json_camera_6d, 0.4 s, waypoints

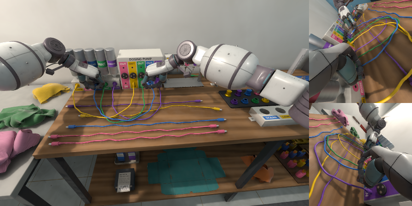R -18 -85 742, -23 59 77, -97 -17 -16, 0, tips 26 49 135, 35 66 135, 9 56 79. L -320 -82 776, 2 64 77, -99 12 -7, 0, tips 28 -48 133, 27 -69 136, 9 -55 87. Base. Head -5 38. Camera 1249, 0 -79 -62
{"right": {"position": [-0.018, -0.085, 0.742], "rotation": [-0.037, 0.789, -0.613, -0.973, -0.169, -0.159], "gripper": 0.000, "thumb": [0.026, 0.049, 0.135], "index": [0.035, 0.066, 0.135], "middle": [0.009, 0.056, 0.079]}, "left": {"position": [-0.320, -0.082, 0.776], "rotation": [0.135, 0.760, -0.635, -0.991, 0.118, -0.070], "gripper": 0.000, "thumb": [0.028, -0.048, 0.133], "index": [0.027, -0.069, 0.136], "middle": [0.009, -0.055, 0.087]}, "base": [0.000, 0.000, 0.000], "head": [-0.080, 0.666]}

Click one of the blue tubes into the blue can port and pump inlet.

{"right": {"position": [-0.018, -0.084, 0.745], "rotation": [-0.037, 0.787, -0.615, -0.973, -0.169, -0.158], "gripper": 0.000, "thumb": [0.027, 0.064, 0.126], "index": [0.030, 0.055, 0.129], "middle": [0.009, 0.056, 0.079]}, "left": {"position": [-0.324, -0.089, 0.782], "rotation": [0.095, 0.765, -0.637, -0.995, 0.078, -0.056], "gripper": 0.000, "thumb": [0.026, -0.058, 0.128], "index": [0.030, -0.059, 0.130], "middle": [0.009, -0.055, 0.085]}, "base": [0.000, 0.000, 0.000], "head": [-0.079, 0.666]}
